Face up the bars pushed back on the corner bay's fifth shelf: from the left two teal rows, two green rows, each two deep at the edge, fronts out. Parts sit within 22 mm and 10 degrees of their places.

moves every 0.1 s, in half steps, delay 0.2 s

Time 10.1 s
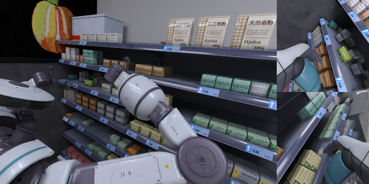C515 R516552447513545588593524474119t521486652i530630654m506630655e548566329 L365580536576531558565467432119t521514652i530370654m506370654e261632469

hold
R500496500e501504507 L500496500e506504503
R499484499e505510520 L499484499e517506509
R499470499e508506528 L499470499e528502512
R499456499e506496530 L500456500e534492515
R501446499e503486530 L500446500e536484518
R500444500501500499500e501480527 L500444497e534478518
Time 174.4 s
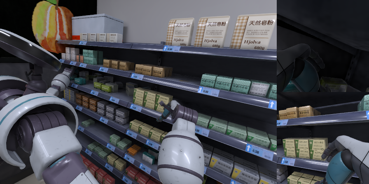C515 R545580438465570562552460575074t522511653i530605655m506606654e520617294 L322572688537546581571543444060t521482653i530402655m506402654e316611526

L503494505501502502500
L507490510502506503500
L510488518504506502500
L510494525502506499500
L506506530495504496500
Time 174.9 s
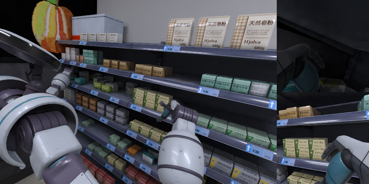C515 R545580438465570562552460575074t522511653i530605655m506606654e520617294 L323571689538545581569544442060t521482653i530402655m506402654e316609526

L499520530487500495500
L497530524483498493500
L497534517479498491500
L498532511478500493500
L499526508480502497500
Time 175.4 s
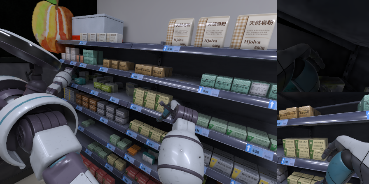C515 R545580439465570562552460575074t522511653i530605655m506606654e520617294 L323575696542550576570536438060t521482653i530402655m506402654e320599530

L501520504484502499500
L503514500487502499500
hold
hold
hold
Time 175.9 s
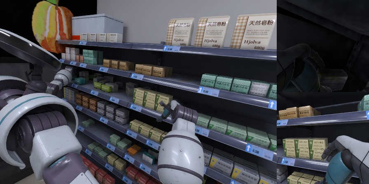C515 R545580438465570562552460575074t522511653i530605655m506606654e520617294 L323580697544559567570525433060t521482653i530402655m506402654e323590532

hold
L500502500t500495500i500503500m500503500
L500504500t500494500i500505500m500505500
L498506501t500494500i500505500m500505500
Lt500496500i500505500m500505500
L500504500t500496500i500505500m500505500
L500504500t500496500i500501500m500505500
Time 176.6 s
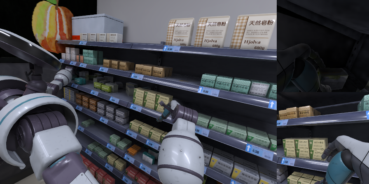C515 R545580438465570562552460575074t522511653i530605655m506606654e520617294 L323581697544560567570524433050t521477653i530406655m506406654e323590533

Lt500496500i500499500m500505500
Lt500496500m500505500
Lt500496500m500505500
Lt500496500m499500500
Lt500500499m500501500
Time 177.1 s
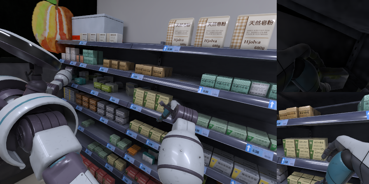C515 R545580438465570562552460575074t522511653i530605655m506606654e520617294 L323582697544559567570524433040t522471653i530408655m506414655e323590533

Lt500492498i500506499m500504499
L500496497503502500500t501483496i500512498m501507498
L500490497506504501500t502476494i500515497m500509497
L500486497508504501500
L499482498508504501500t502477494i499514497m500510497
hold
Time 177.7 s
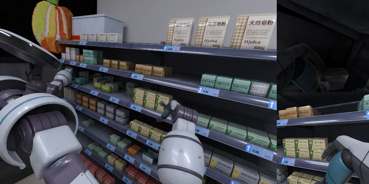C515 R545580439465570562552460575074t522511653i530605655m506606654e520617294 L323581697545559568569526432034t521467653i530411654m506416655e322591532

L499494498
L500498497t503476493
hold
L499498498502500499500
hold
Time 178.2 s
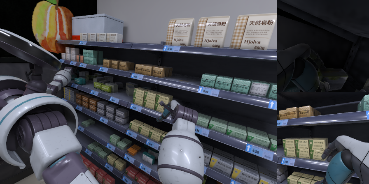C515 R545580439465570562552460575074t522511653i530605655m506606654e520617294 L323579697545557569567529432033t521468653i529412654m505416654e322592532

L499496498
L498490497506502501500
L498486494510504503500
L496480491514506502500
L494472487521508502500
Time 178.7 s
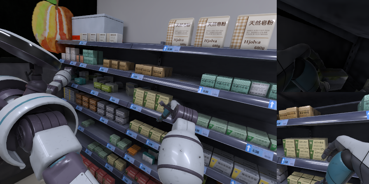C515 R545580439465570562552460575074t522511653i530605655m506606654e520617294 L323579697546556569567530432033t521467653i529412654m505416654e321593532

L490466482529508499500e463542482
L493462476535510498500
L495458465537508494500
L494458453538506488500
L495464440533504481500
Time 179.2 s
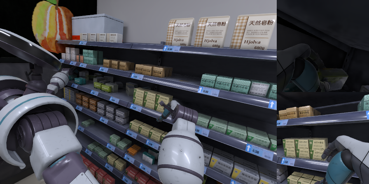C515 R545580439465570562552459575074t522511653i530605655m506606654e520617294 L322571693549542576562544435033t521467653i529412654m505416654e314602528

L492472433528502480500
L486482427519500479500
L477490426513496481500
L473496419507494483500
L470500411501490487500
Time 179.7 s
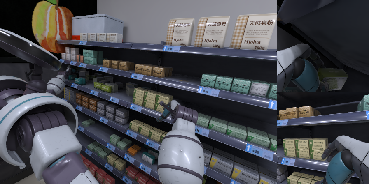C515 R545580439465570562552460575074t522511653i530605655m506606654e520617294 L320562678555515582567551446033t521467653i529412654m505416654e310622519

L472500400496488491500
L477500394491488494500
L487500387487486499500
L497496385485486503500
L511496387485486506500
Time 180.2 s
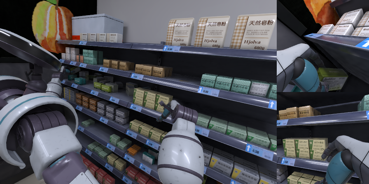C515 R545580439465570562552460575074t522511653i530605655m506606654e520617294 L313562655549510587576544452033t521467653i529412654m505416654e319643508

L521492395486488508500e521538468
L537494406489490508500
L547494418489492508500
L567496431489494508500
L580496439490496507500
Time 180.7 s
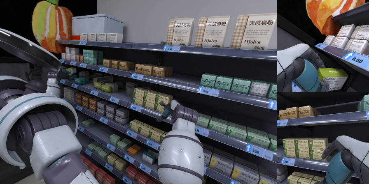C515 R545580439465570562552460575074t522511653i530605655m506606654e520617294 L315561627537522590580542457033t520467653i529412654m505416654e327655499

L594498446490496507500e548512491
L605502451491496509500
L615504456494496509500
L620510462494496509500e571512487
L619518468494496509500t505476493e567512485
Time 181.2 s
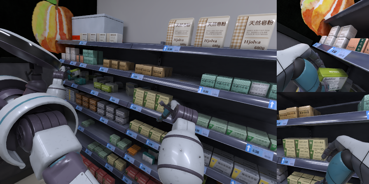C515 R545580439465570562552460575074t522511653i530605655m506606654e520617294 L335561611531531590579544457033t520467653i529412654m505416654e338659496

L610528476492494510500e562512481
L598540487492494510500e556512475
L587546495491494511500e546512475
L573552503491494511500e522512480
L558550506492492510500e500510490
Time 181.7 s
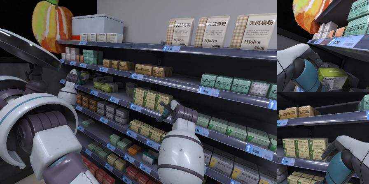C515 R545580439465570562552460575074t522511653i530605655m506606654e520617294 L363567604523538589577548459033t522468653i529412654m505417654e355662491

L543546506493494507500e480506497
L531542505493496507500e485506496
L520532503495498503500e495504493
L514526502497498502500
L507512500
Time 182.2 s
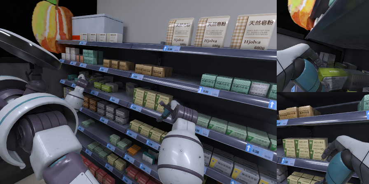C515 R545580439465570562552460575074t522511653i530605655m506606654e520617294 L376579605515546588576552460033t522468653i529412654m505417654e356664488

L504510499497500500500t502477494i500514497
hold
L502508503
hold
Le470498509
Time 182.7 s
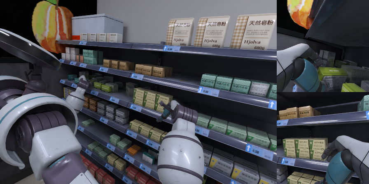C515 R545580438465570562552459575074t522511653i530605655m506606654e520617294 L377582605513548587575552460033t523465653i530410655m505415655e356665487

Lt500479493i500516496m501511496e439492521
Le422486528
L500506503e423482527
Le424478527
Le425474526
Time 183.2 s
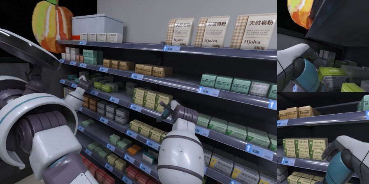C515 R545580438465570562552459575074t522511653i530605655m506606654e520617294 L378582605513547587576552460033t523466653i530411654m506415654e347663491

Le426470527
L500506503e428468526
Le429464528
Le432460525
Le434458524
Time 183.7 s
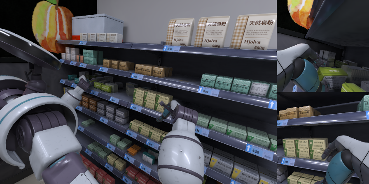C515 R545580438465570562552459575074t522511653i530605655m506606654e520617294 L378582605513547587576552460033t522466653i530411654m506415654e329656498

Le449466518
hold
hold
L501504502t500480494i499514497m500510497
L500504503t500490498i500507499m500505499
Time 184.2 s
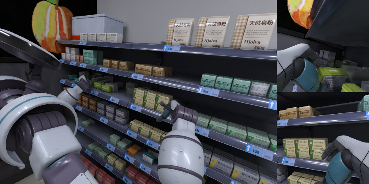C515 R545580438465570562552459575074t522511653i530605655m506606654e520617294 L378582605513548587576552460033t523466653i530411654m506416654e316648503

L500502503t501500500i501500500m500501500
Lt500501500i500499500m500499500
L501498502
L503490500t499500500i500499500m500499500
L502480499t500501500i500499500m500498500
L502474499t500506500i500495500m500494500
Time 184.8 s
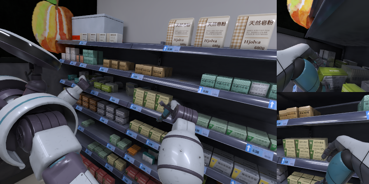C515 R545580438465570562552459575074t522511653i530605655m506606654e520617294 L378582605514548587575552459037t523468653i530409654m506414655e316648503

L500476497503500500500t499509500i500493500m500494500
L500480493t499507500i500495500m500495500e495490506
L500484483502502503500i500499500
L502480474505506507500i500502500m500499500
L501480467507510510500i499503500
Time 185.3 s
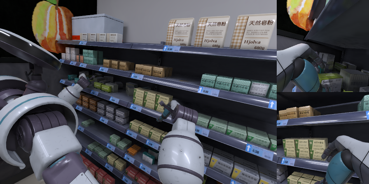C515 R545580438465570562552460575074t522511653i530605655m506606654e520617294 L378577604514547587575552460051t522476653i530402654m506407655e317646505

L499476464509516513500i500503500
L495480465514520517500i500503500
L489486471517522520500e406486473
L484492477518524522500e391478466
L476494483519524523500e381470459
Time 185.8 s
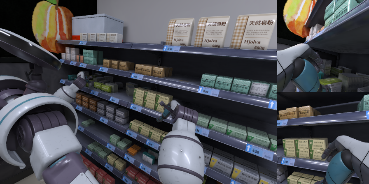C515 R545580438465570562552459575074t522511653i530605655m506606654e520617294 L378572596518542589565562457051t522477653i530406655m506406655e307644503

L475496486521526527500e375462451
L473496490522526528500e374450449
L471496491521526529500e381444449
L474498494521524529500e394442450
L475498496520522532500
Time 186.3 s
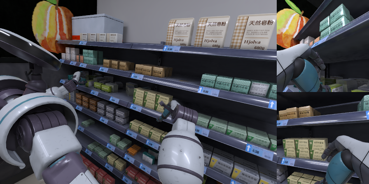C515 R545580438465570562552459575074t522511653i530605655m506606654e520617294 L373570592528532590540582459050t522477653i530407655m506406655e278636493

L476496497521522534500
L477498499522522536500
L476498500524522537500
L475498503526522540500e457478457
L478500503526520538500e470490465
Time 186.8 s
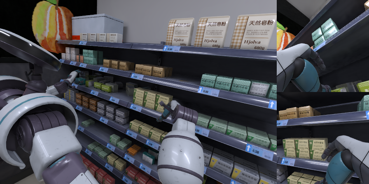C515 R545580438465570563552459575074t522511653i530605655m506606654e520617294 L368569590537525589506595471050t522477653i530407655m506406655e256623480

L483500504524518534500e487504475
L487502506522514531500e499516484
L487500509522514528500e506520491
L490502510522514528500e512526496
L492498510522512531500
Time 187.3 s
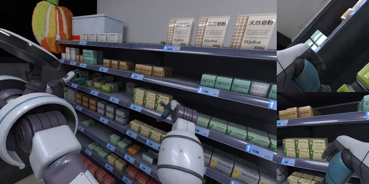C515 R545580438465570562552459575074t522511653i530605655m506606654e520617294 L364568591544519588471596494050t522477653i530407655m506406655e249621473

L498498514521512534500
L501496519522514538500e513494525
L508492529525516546500
L514490534526516550500
L523490540521516551500
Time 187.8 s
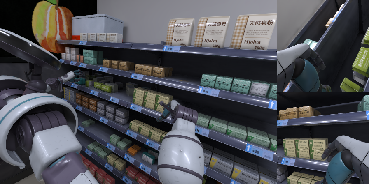C515 R545580438465570562552460575074t522511653i530605655m506606654e520617294 L363568594548515586445582516050t522477653i530407655m506406655e253624474

L527490542516518547500
L526490538510518539500
L522496531503516532500
L515498521497514524500e506430537
L509498516494514519500e506438530
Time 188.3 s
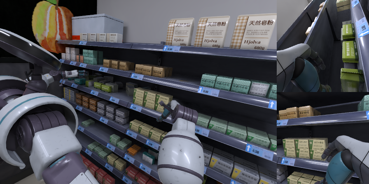C515 R545580438465570562552460575074t522511653i530605655m506606654e520617294 L369566604554521582422549539050t522477653i530407655m506406655e254606489

L505502511490512517500e507448524
L503500508490508517500e508454521
L502504503486508515500e507464517
L502508503484508511500
L505512507479506512500
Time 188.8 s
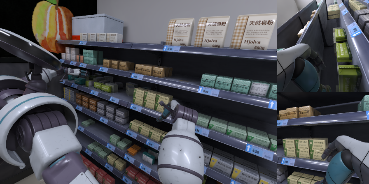C515 R545580439465570562552460575074t522511653i530605655m506606654e520617294 L371567607557535574419536546050t522477653i530407655m506406655e256591497

L509516509476504512500
L512522511475504510500
L516526513477504509500
L516522513480502507500
L514516510486500505500
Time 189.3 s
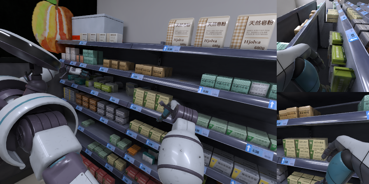C515 R545580438465570562552460575074t522511653i530605655m506606654e520617294 L373571609557553563418536544050t522477653i530407655m506406655e261589503

L506508505
L503504500
hold
hold
L503504505498500501500t500502500i500498500m500498500
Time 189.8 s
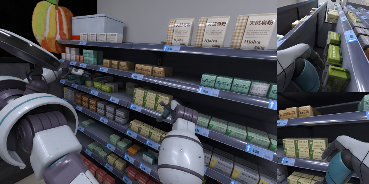C515 R545580439465570562552460575074t522511653i530605655m506606654e520617294 L376575611555561557417537541050t522477653i530407655m506406655e267591507

L509510509495500503500t500506500i500494500m500495500
L512518514491498504500m500495500
L514522517489494505500
L513526515489494505500
L508524511489494505500
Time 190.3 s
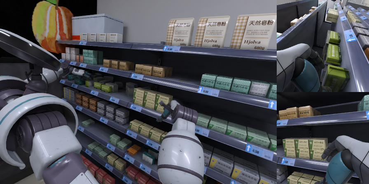C515 R545580438465570562552460575074t522511653i530605655m506606654e520617294 L377577612554564555416537539059t522482653i530402655m506402655e269591509

L503522508490498507500
L502516506492500506500
L502510503
L501502502498500501500
hold
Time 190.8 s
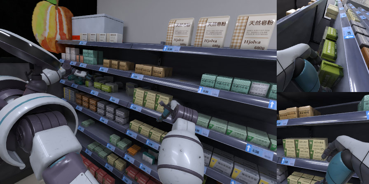C515 R545580438465570562552460575074t522511653i530605655m506606654e520617294 L379583615549571551413536533062t522483653i530401654m506401655e274592512

hold
L498502501t500497500i500502500m500502500
L498504501t500494500i500505500m500505500
L500506500t500494500m500506500
Lt500496500i500505500m500506500
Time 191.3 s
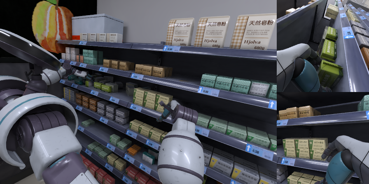C515 R545580438465570562552459575074t522511653i530605655m506606654e520617294 L379583615548572550413536533061t522482653i530401654m506401655e274592512

L500504500t500497500i500505500m500501500
Lt500497500i500505500
L498504501t500497500i500505500
Lt500497500i500505500
Lt499497500i500505500
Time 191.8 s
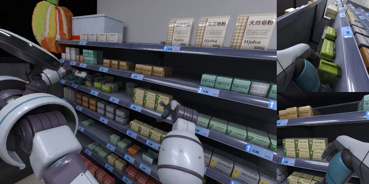C515 R545580438465570562552459575074t522511653i530605655m506606654e520617294 L379585615548572550413536533047t522476653i530410655m506406655e274592512

Lt499497500i500499500
Lt500497500i500499500
Lt500501500i500501500m500501500
Lt501493499i500508499m500504499
L502498499t501484496i499513497m500507498
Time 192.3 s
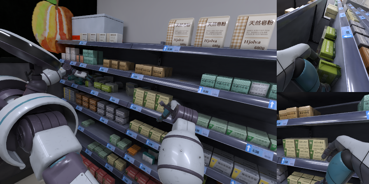C515 R545580438465570562552460575074t522511653i530605655m506606654e520617294 L379585615548572550413536533042t521472653i530413655m506406655e274592512

L500492497502500499500t502476494i499516496m500508498
L499486496505498497500
L498480494507498495500t502477494i500516496m500507498
L499480491505498497500t502476494
L500486493503498498500
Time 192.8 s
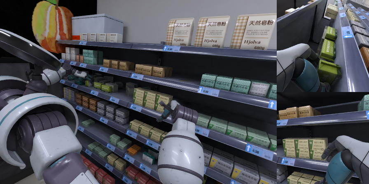C515 R545580439465570562552460575074t522511653i530605655m506606654e520617294 L379584615549570552413536533037t522470653i529416654m506410654e273592511

hold
L500500500
hold
L500498500
L501490494502498496500
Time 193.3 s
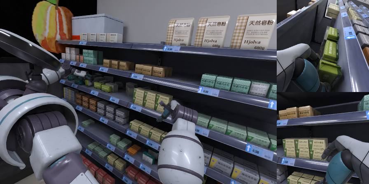C515 R545580438465570562552460575074t522511653i530605655m506606654e520617294 L379581614549568554413537533036t522470653i530417654m506410654e271591510

L501484492504496492500
L500478490509490484500
L498478490511486478500
L498482490513486476500t500476493m501506499
L497486492514486475500
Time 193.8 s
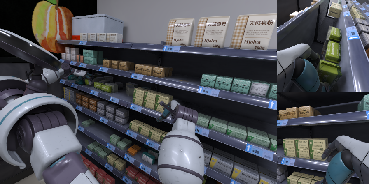C515 R545580439465570562552460575074t522511653i530605655m506606654e520617294 L379579613551564558414541531036t522470653i530417654m506410654e268591508

L498490497516486477500
L500492500516484477500
L500490503517482476500
L498494504517480476500
L496496505517478476500
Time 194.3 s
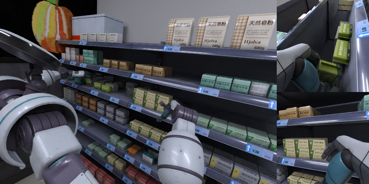C515 R545580438465570562552459575074t522511653i530605655m506606654e520617294 L379574612554545571420555526036t522470653i530417654m506410654e259591499

L499498508519476475500
L500498510518472473500
L504500512516470474500
L508498514514466475500
L513498515512462475500
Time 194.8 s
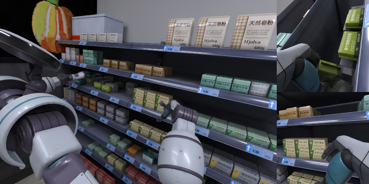C515 R545580438465570562552460575074t522511653i530605655m506606654e520617294 L378572614545523586430568519036t522470653i530417654m506410654e260607495

L515494514505462479500
L514494512500466486500e504456527
L510490508494468492500
L510494508489470495500
L512494506483470500500
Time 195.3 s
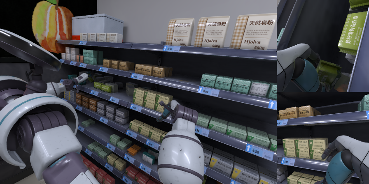C515 R545580439465570562552460575074t522511653i530605655m506606654e520617294 L379571619520510597440580504036t521470653i530417654m506410654e264611497

L512496506478472503500
L513496505473474507500
L514500502469478507500
L517502500467480509500
L518506497466484507500
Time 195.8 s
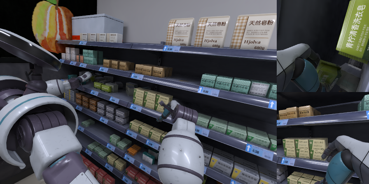C515 R545580439465570562552460575074t522511653i530605655m506606654e520617294 L380571621495526597443579476036t521470653i530417654m506410654e270603506

L520510493464486508500
L515512490463486506500
L507516483464486508500
L497518478464484508500
L486520473466486511500
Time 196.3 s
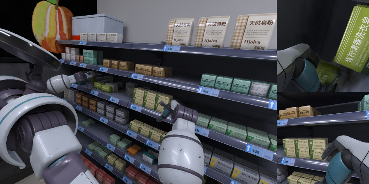C515 R545580439465570562552460575074t522511653i530605655m506606654e520617294 L383575620478552582444562446036t521470653i530417654m506410654e281601514

L481518469468488513500
L483522473472490512500e512484511
L488524479478494510500
L491522487484498509500
L493518493489500505500
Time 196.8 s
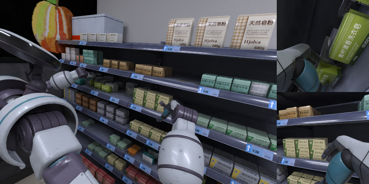C515 R545580439465570562552460575074t522511653i530605655m506606654e520617294 L379582613464570562446539425036t521470653i530417654m506410654e287598519

L495510496492500503500
L499506498
hold
L501504502500500500500
Lt502483496i500512497m500505499
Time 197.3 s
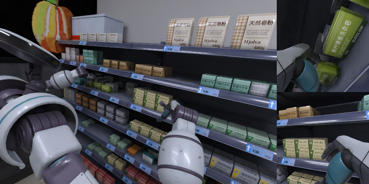C515 R545580438465570562552459575074t522511653i530605655m506606654e520617294 L378585610460573555445529422035t521469653i530416654m506410654e288597519

Lt501494499i500504499m500502500
L498502501t500501500i500499500m500499500
L500500503
L500498503t500501500m500499500
L498494501503500500500i500499500m500499500
L496490498507500500500t500502500i500497500m500497500
L495478496513502498500t500507500i500492500m500494500
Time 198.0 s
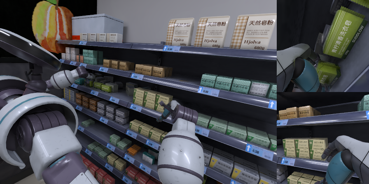C515 R545580438465570562552460575074t522511653i530605655m506606654e520617294 L378585610460573555445529422040t521471653i530415655m506409654e288597519

L493468493518502497500t501507500
L489462488521504495500t501504500m500498500
L486466483525504494500
L481474477529508492500m500502500
L479484471529512492500m500502500
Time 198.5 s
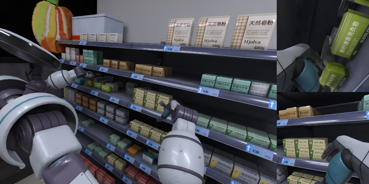C515 R545580438465570562552460575074t522511653i530605655m506606654e520617294 L376578609463566566445541428053t521478653i530407655m506403654e283596517

L477490467526518492500m500503500
L479496466520520491500
L484498463512524489500
L491500462506526488500
L499498464497526485500
